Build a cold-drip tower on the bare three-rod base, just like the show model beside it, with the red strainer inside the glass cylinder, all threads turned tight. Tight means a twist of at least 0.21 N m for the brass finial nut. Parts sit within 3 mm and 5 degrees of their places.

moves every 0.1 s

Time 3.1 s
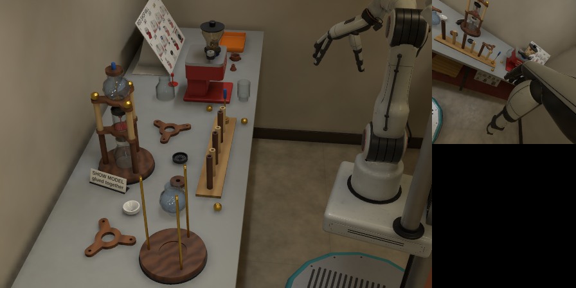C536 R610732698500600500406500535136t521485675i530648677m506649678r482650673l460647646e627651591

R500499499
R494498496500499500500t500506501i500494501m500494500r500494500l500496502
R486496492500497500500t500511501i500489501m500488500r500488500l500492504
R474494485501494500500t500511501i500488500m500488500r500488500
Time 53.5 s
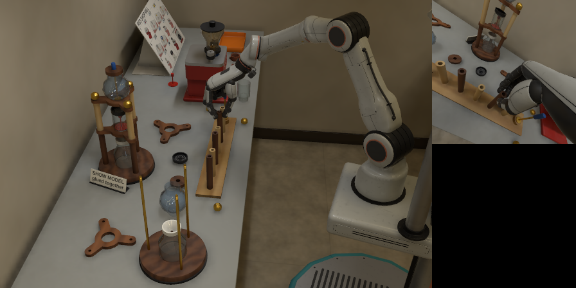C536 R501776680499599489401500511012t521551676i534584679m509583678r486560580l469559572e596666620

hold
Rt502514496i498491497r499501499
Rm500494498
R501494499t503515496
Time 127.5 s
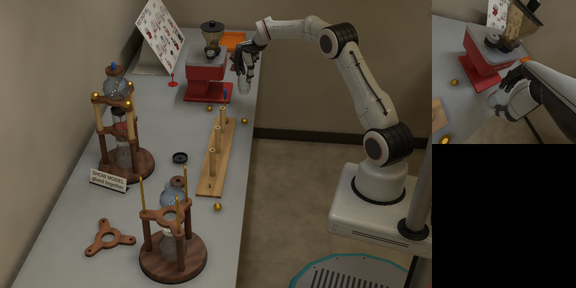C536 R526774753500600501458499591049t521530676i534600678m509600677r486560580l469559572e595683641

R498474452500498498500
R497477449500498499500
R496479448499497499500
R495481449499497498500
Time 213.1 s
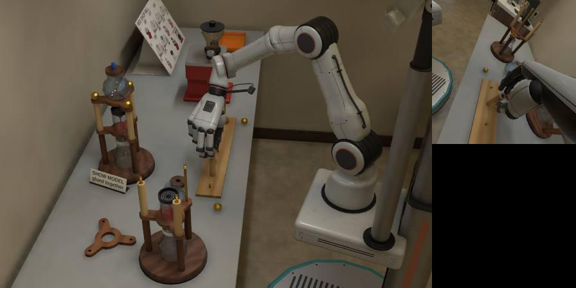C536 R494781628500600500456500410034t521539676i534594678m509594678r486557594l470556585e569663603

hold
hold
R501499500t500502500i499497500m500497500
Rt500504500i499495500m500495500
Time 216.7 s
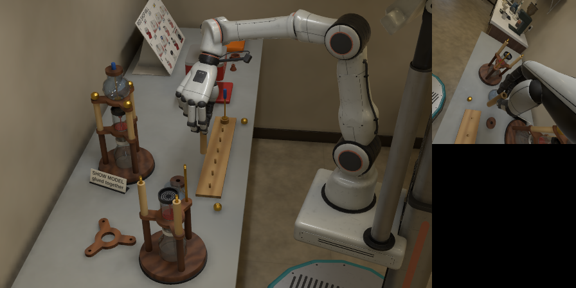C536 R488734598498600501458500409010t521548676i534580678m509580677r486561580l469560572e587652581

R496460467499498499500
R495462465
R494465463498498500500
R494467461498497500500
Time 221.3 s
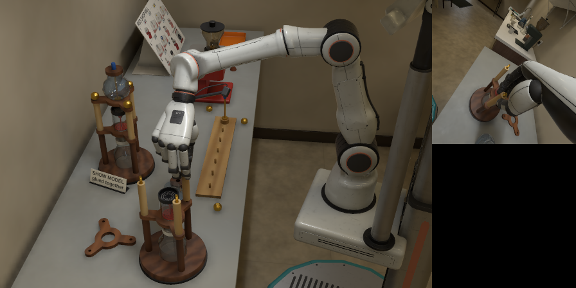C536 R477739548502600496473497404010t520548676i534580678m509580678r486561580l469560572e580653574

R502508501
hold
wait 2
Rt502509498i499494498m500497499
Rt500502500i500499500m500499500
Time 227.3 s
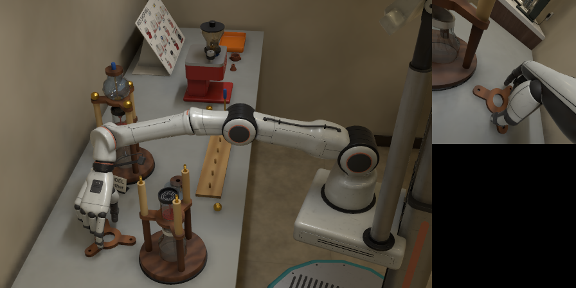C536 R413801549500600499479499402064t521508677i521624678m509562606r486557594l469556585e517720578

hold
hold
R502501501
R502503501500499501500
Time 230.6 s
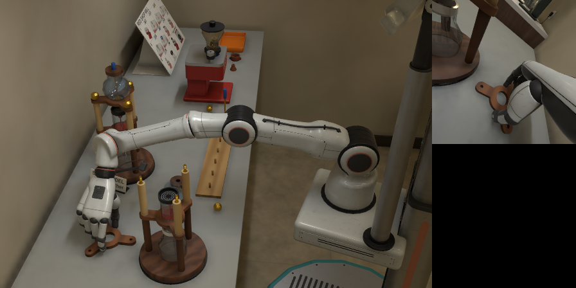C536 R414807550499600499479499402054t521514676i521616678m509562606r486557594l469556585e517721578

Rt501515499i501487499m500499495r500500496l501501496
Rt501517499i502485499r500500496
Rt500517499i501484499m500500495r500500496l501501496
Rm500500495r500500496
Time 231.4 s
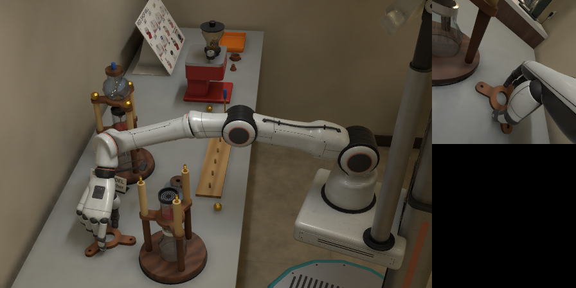C536 R414807550499600499479499402051t521516676i521615678m509561593r486558583l470558575e517721578

Rm500501496r500501497l500501497
R501501501
R501493501m500502498r499502498l500500498
R501482500500502500500
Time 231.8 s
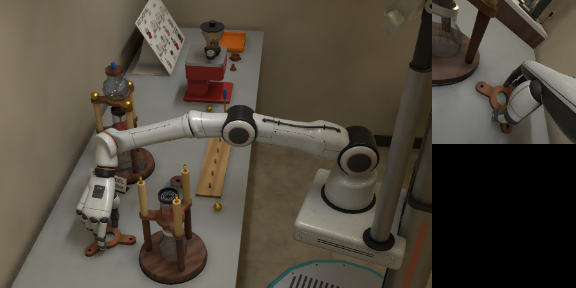C536 R414805550500600499479499402051t521516677i521615678m509563590r486560580l469559573e517721578

R501466497500507500500
R502455495500511501500
R502450494500514501500
R502448494500515500500
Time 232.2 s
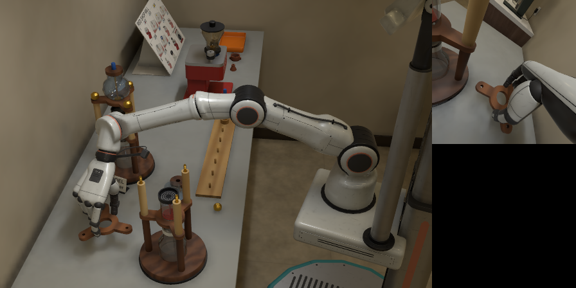C536 R414787548499600499462499407051t521517677i521615678m509563590r486560580l469559572e522704577

R502447494500515500500
R503447494500515501500
R504447494500514501500
R505447494501514500500
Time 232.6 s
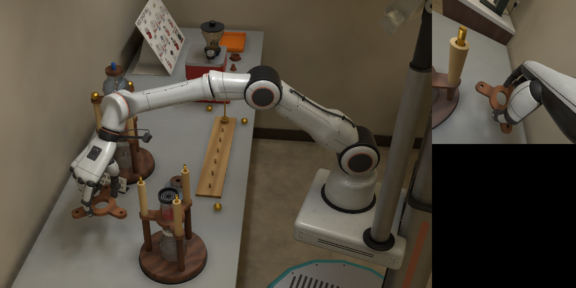C536 R415764545498600499442499418051t521517677i521615678m509563590r486560580l469559572e532687574

R506447494501514500500
R509448493501514501500
R513449493500514501500
R516450494500514500500
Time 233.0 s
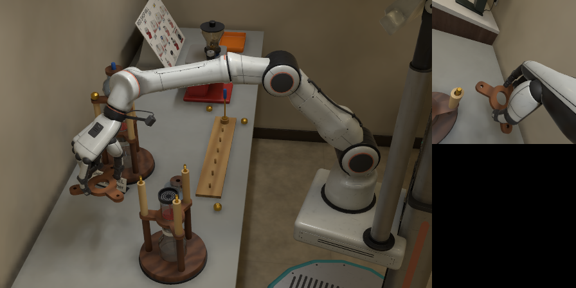C536 R418745542498600500428498431051t521517677i521615678m509563590r486560580l469559572e543674571

R521451493501514500500
R527455491501513500500
R535461491500512500500
R541468490500511499500
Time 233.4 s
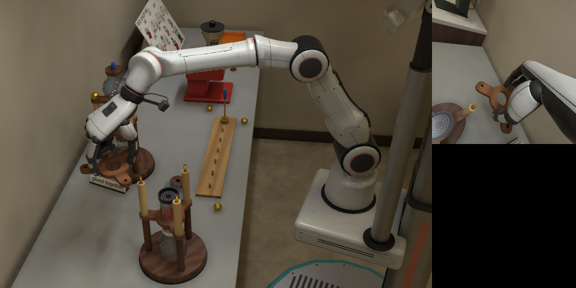C536 R431725538498600500414498449051t521517677i521615678m509563590r486560580l469559572e559662569

R546478490500510499500
R549486489500508499500
R551495489500506499500
R550502490500505498500
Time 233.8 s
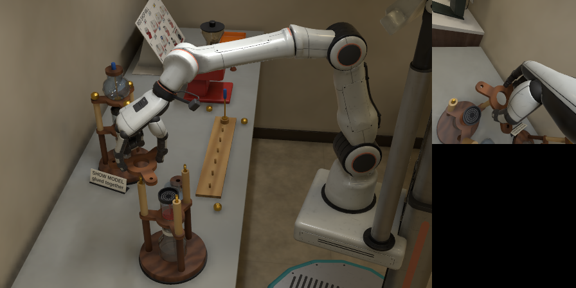C536 R452721534498600499408497460051t521517677i521615678m509563590r486560580l469559572e581653569

R546508491500505498500
R539511492500504498500
R526512495
R512511498501501499500
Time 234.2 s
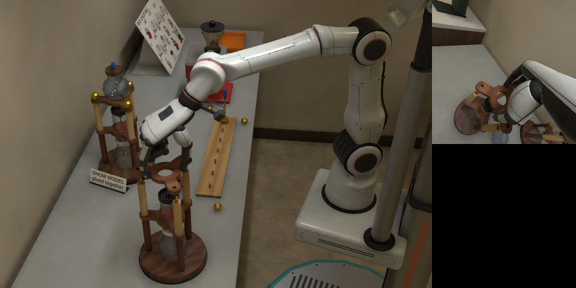C536 R466725531498600499406498465051t521517677i521615678m509563590r486560580l469559572e596650570

R504507500
R502502501500500498500
hold
hold
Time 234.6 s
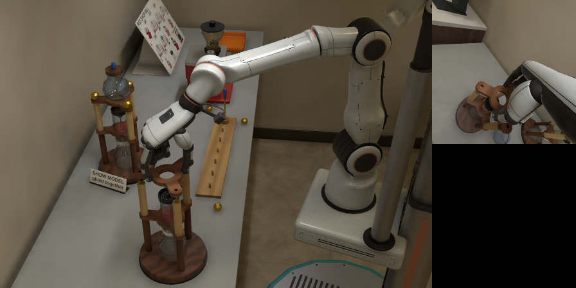C536 R467727531500600500406500466051t521517677i521615678m509563590r486560580l469559572e596650570

hold
R501500501
R501501501501499500500
R501503501
R500504501
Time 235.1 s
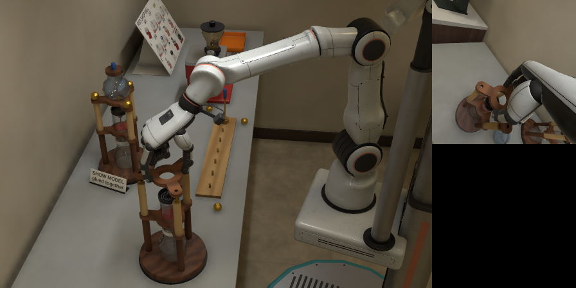C536 R467727531500600500406500465051t521517677i521615678m509563590r486560580l469559572e595651570

R501505501t500516499i502483499m500501499r500501499
R501505501
R501505501
R501505501
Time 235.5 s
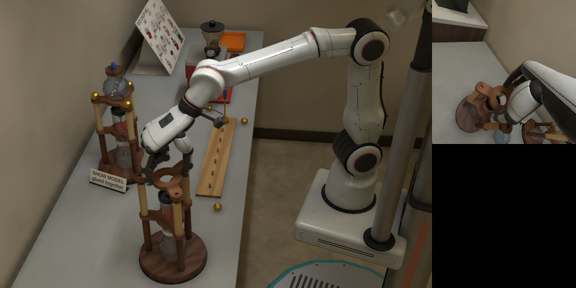C536 R466730531500600500406500465052t521516677i522614678m509564589r486561579l469559572e595651570

R501505501
R501504501
R501504501
R501504501
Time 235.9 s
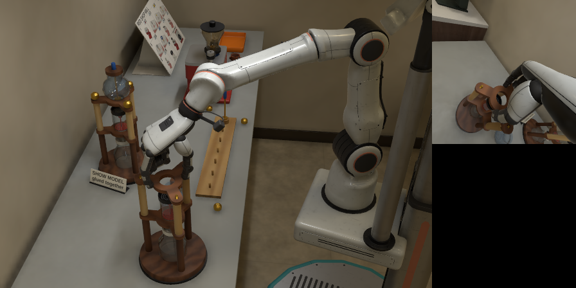C536 R466733531500600501406500465052t521516677i522614678m509564589r486561579l469559572e594651570

R502505502
R502507502
R501505501
R501496501
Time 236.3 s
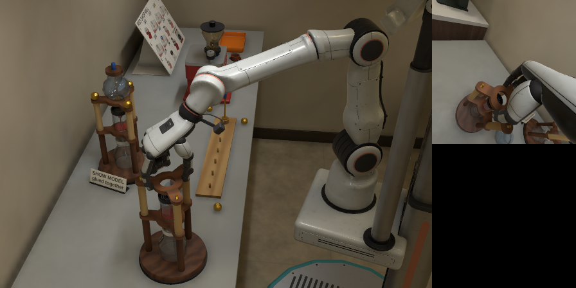C536 R466734531500600501406500465052t521516677i522614678m509564589r486561579l469559572e594651570

hold
hold
hold
hold
hold
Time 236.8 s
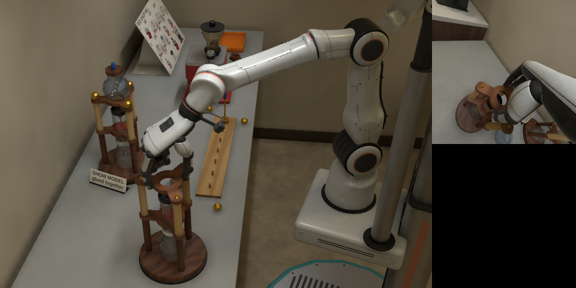C536 R466733531500600500406500465052t521516677i522614678m509564589r486561579l469559572e594651570

R501495501
R501492501
R501493501
hold
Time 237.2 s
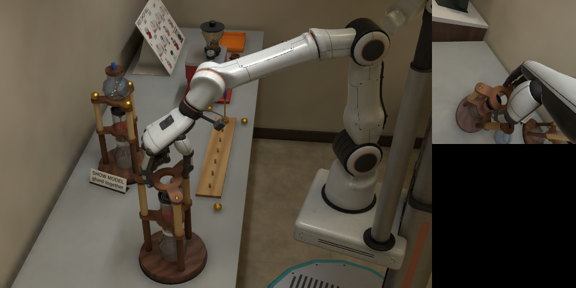C536 R467731531500600500406500465052t522516677i522614678m509564589r486561579l469559572e595651570

hold
R500493502498500500500
R500488503496500500500
R500486504494500500500
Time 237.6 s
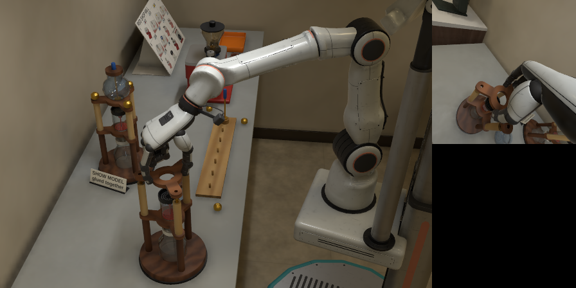C536 R466728532500600497406499465052t521516677i522614678m509564589r486561579l469559572e595651570

R500488503493500499500
R500492503493500499500
R501496502495499500500
hold
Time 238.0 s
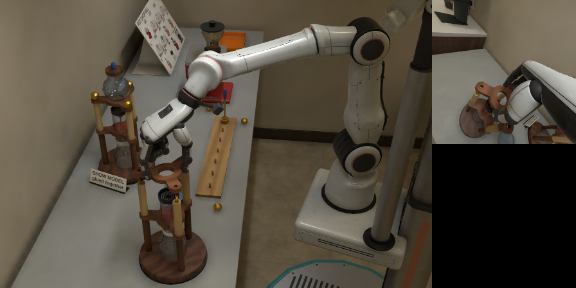C536 R466726532501599489407497464052t521516677i522614678m509564589r486561579l469559572e596651571

R501499501499500500500
hold
Rt502517499i501484498
hold
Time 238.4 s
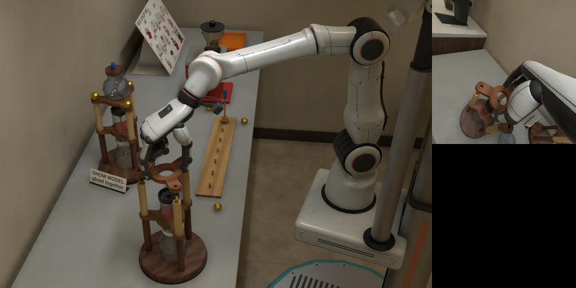C536 R466726532501599488407497465052t521516677i522614678m509564589r486561579l469559572e596651571

R501499500502501500500
R502499499503501501500
R502499499504501501500
R502499499505501501500
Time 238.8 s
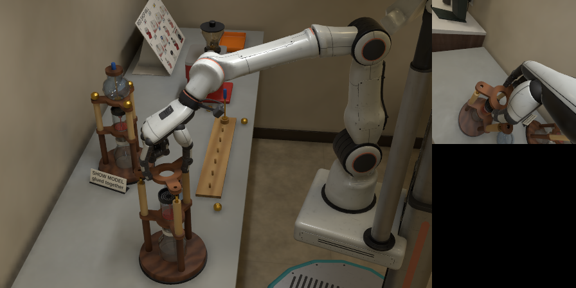C536 R466726532500600492406497466052t522516677i522614678m509564589r486561579l469559572e596650571

R502499499505500501500
R502500499503500502500
R501499501502500501500
R502499501
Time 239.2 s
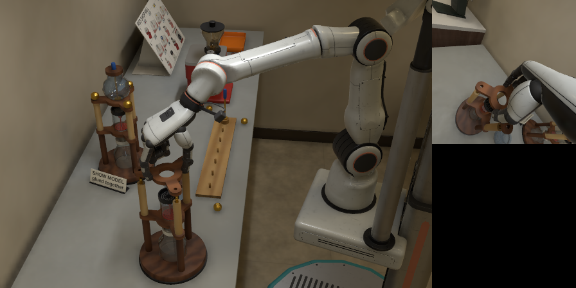C536 R466726531499600497406498466052t522516677i522614678m509564589r486561579l469559572e597650571

R501499500500500500500
hold
R501499501
R502501501500499500500
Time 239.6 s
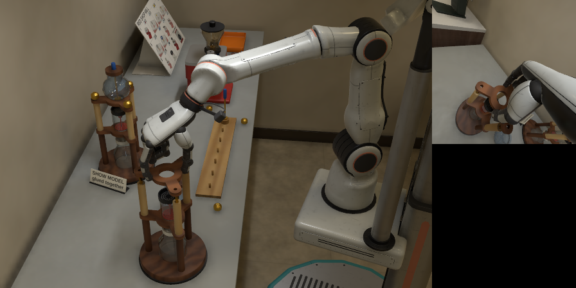C536 R466726531499600497406498466052t522516677i522614678m509564589r486561579l469559572e597650571

R502504501
R501505501500499500500
R501505501
R501504501
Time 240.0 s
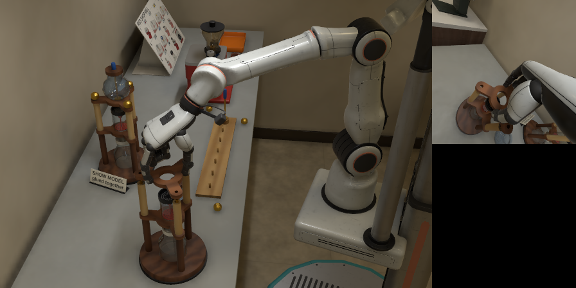C536 R467729531499600497406498465052t522516677i522614678m509564589r486561579l469559572e596650571

R501504501
R501505501
R501505501
R501505501
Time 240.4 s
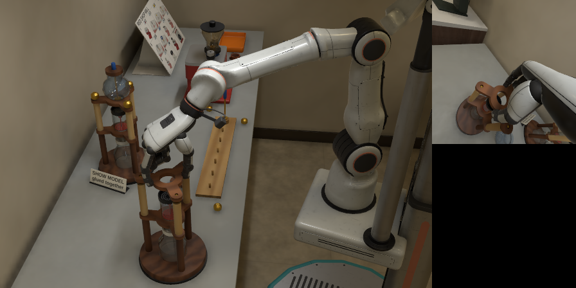C536 R466731531499600497406498465052t522516677i522614678m509564589r486561579l469559572e596651570

R501505501
R502505501
R501504501
R501504501
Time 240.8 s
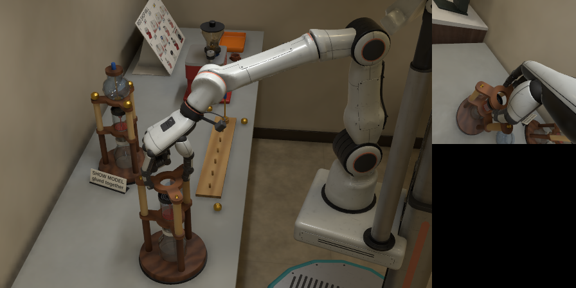C536 R467734531499600497406498465052t522516677i522614678m509564589r486561579l469559572e595651570

R501505501
hold
R502502501
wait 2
R501499501
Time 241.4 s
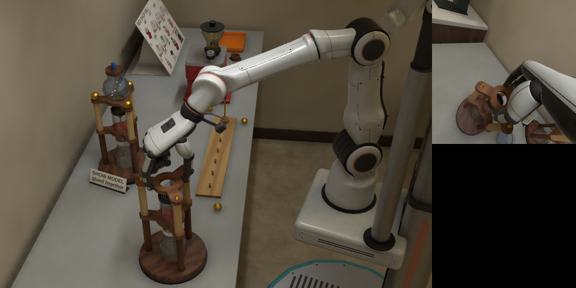C536 R467735531499600497406498465052t522516677i522614678m509564589r486561579l469559572e595651570

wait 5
Rt500509500i500492500
R501499500t500499500i500499500
Ri500501500
R501499501t500499500i500501500
Rt500499500i500502500
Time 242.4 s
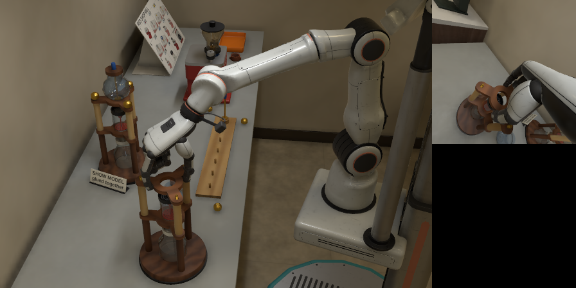C536 R467734531499600497406498465056t522513677i521617678m509564589r486561579l469559572e595651570

Rt500498500i500503500
Rt500494500i500507500m500498506r500500504l501498505
Rt500496500m500497510r500498505
Rt500498500i500503500m500497511r500497510l501498508
Rm500500509
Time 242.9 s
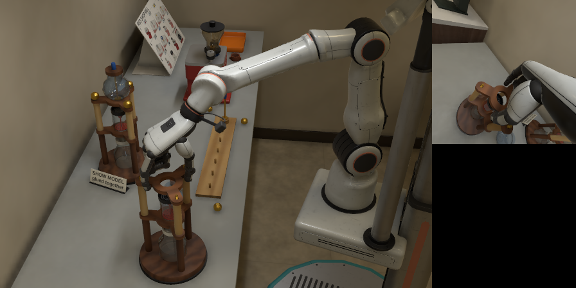C536 R467734531499600497406498465062t521509677i521623678m509561599r486558586l469557578e595651570

R501497501m500501506r500500505l500500504
R501489501m500501504r500500503l500500502
R501480502r500500503l500500502
R502476510l501500502
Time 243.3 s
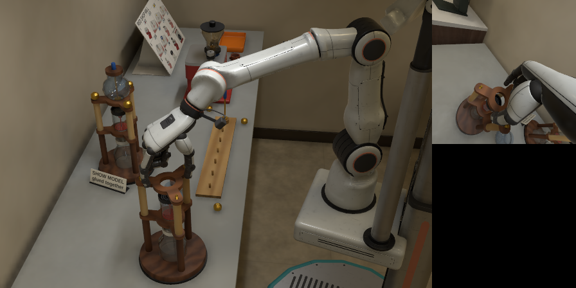C536 R467730532499600497406498465062t521509677i521623678m509562605r486558592l469556583e596650571

R504477520r500499502
R505483536l501499501
R506490548
R506500554
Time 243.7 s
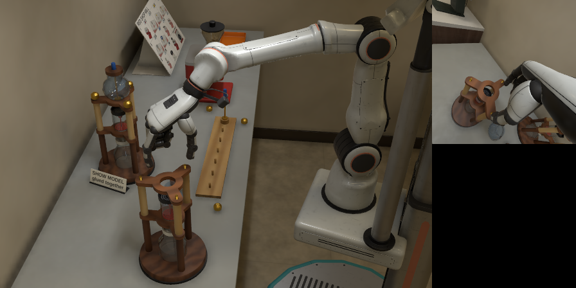C536 R468723546498600497407497465062t522509677i521623678m509562605r486557594l470556584e601650572

R506506554
R506511553
R506511549
R505507539
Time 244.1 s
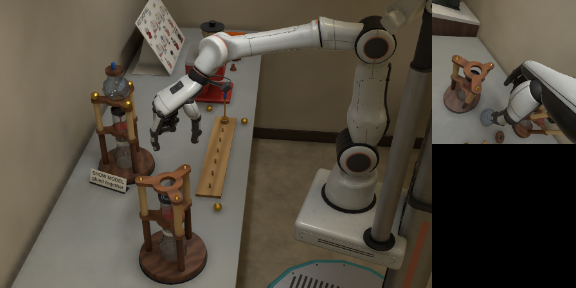C536 R470727568498600496407497464062t522509677i521623678m509562605r486557594l470555584e601650572

R504503527
R503501513
R502500504
hold
